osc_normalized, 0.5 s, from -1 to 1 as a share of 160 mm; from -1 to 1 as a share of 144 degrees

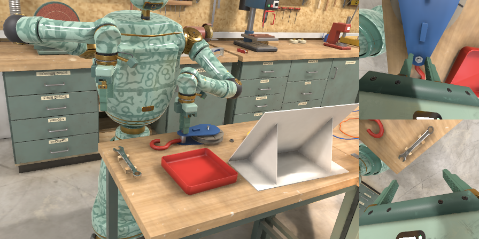R 438 -296 244, 1 1 -100, 87 -50 0, 110. L 393 43 63, 1 0 -100, 99 -14 1, 29. Base. Camera 1382 -643 622, -76 51 -40, 52 85 8

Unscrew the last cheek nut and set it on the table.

[0.000, 0.000, 0.000, 0.000, 0.000, 0.000, -1.00, -0.005, -0.002, -0.001, -0.002, 0.002, -0.001, 0.90, 0.000, 0.000, 0.000]
